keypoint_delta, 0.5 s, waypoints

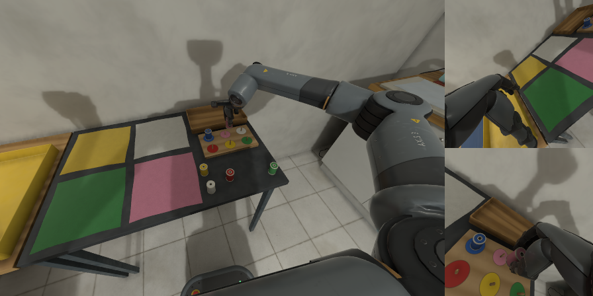R 29 448 564, 0 100 -1, -15 1 99, 23, tips 17 26 123, 25 65 125, 6 65 125, -14 42 56. L -550 322 103, 0 100 0, 21 0 -98, 96, tips 17 13 122, 29 -106 123, 6 -107 125, -18 -107 121. Base. Head -12 48. Camera 553, 0 74 67, 100 0 0

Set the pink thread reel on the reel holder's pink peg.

R484528520498500517502499488t501516496i500493498m500492497r500500500 L500500500 B500500500 E500500
